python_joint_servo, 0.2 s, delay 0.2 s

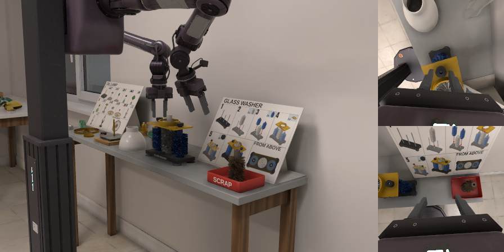R joints 89 72 -121 137 -50 -44 -40, 367 -230 996, 43 0 -90, 1 -100 0, 71. L joints 73 33 -98 94 -73 -15 37, 444 126 925, 0 0 -100, 93 -38 0, 38. Torso joints 873. Base. Camera -641 -1403 1221, 62 76 -18, 77 -63 1
right.servo_j([1.552, 1.255, -2.111, 2.395, -0.869, -0.773, -0.695])
right.gripper.move(0.071)
left.servo_j([1.272, 0.581, -1.715, 1.634, -1.271, -0.270, 0.643])
left.gripper.move(0.038)
torso.move(0.873)
base.move(0.000, 0.000, 0.000)

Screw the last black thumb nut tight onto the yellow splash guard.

right.servo_j([1.553, 1.256, -2.110, 2.395, -0.871, -0.773, -0.694])
left.servo_j([1.277, 0.579, -1.725, 1.632, -1.265, -0.267, 1.494])
